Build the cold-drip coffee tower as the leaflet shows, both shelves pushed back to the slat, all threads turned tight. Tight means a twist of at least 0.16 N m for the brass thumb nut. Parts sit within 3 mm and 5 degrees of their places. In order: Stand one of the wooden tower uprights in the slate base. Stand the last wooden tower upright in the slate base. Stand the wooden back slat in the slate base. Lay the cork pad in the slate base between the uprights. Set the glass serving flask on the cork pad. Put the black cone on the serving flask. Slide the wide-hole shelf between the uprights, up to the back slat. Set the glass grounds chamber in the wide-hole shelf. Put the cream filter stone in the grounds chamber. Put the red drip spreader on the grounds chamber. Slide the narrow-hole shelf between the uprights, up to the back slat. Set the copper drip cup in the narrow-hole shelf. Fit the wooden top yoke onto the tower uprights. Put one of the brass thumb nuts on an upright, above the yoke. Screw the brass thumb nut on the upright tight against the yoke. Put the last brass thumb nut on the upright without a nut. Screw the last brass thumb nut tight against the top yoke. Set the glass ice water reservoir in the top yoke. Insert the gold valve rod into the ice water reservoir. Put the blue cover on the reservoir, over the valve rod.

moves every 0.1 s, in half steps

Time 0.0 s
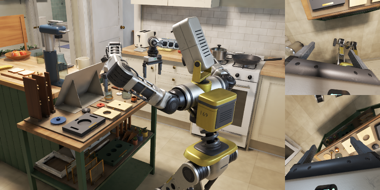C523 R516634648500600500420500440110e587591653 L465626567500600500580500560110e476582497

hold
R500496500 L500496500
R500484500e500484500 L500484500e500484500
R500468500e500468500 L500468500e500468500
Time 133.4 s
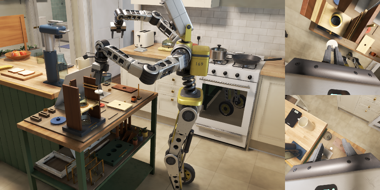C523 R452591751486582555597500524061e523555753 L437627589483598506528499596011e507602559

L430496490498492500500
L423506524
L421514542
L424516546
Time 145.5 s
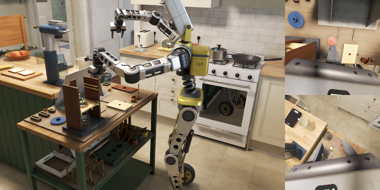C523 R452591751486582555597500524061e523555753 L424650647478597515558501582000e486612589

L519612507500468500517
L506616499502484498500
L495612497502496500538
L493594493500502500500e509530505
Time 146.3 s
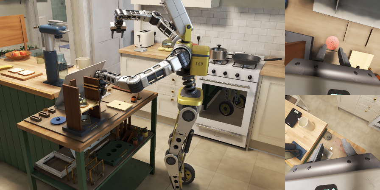C523 R452591751486582555597500524061e523555753 L425683646478597513550500587038e490626590

hold
L500500500
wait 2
L500506502500502500500
L498514502
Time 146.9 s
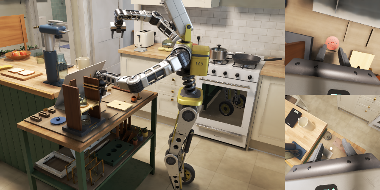C523 R452591751486582555597500524061e523555753 L425683646478597513550500587038e490627590

L495528505
L491538505
L491542505
L491538505
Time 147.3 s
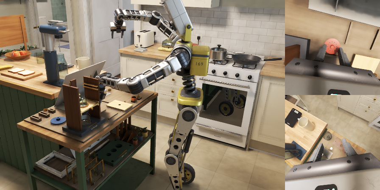C523 R452591751486582555597500524061e523555753 L423691647478597513551500586038e490629594

L494526503
L496514503
hold
L500502500
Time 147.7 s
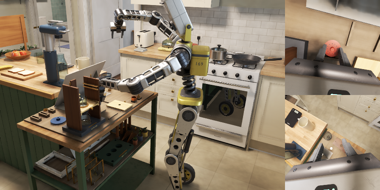C523 R452591751486582555597500524061e523555753 L422694648478597513551500586038e490631596

hold
hold
L500500500500500500462
hold
hold
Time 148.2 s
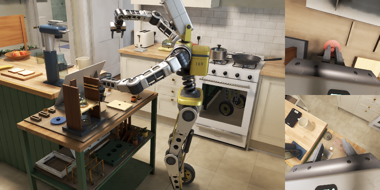C523 R452591751486582555597500524061e523555753 L422694648478597513551500586013e490631595

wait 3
L500492500
L502482498
L513466490500502500500
L527454480
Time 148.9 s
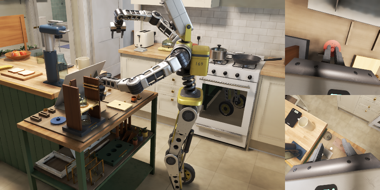C523 R452592751486582555597500524061e523555753 L423691647478597513551500586013e490630593

L548442467500504500500
L568434453500508500500e532470414
L580430443500508500500e540460405
L586428439500508498500e549458408
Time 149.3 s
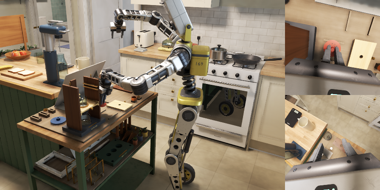C523 R452592751486582555597500524061e523555753 L436677638477596514555501584013e496624576

L586430437500508498500
L579430435500508498500
L560430430500506498500
L533430424
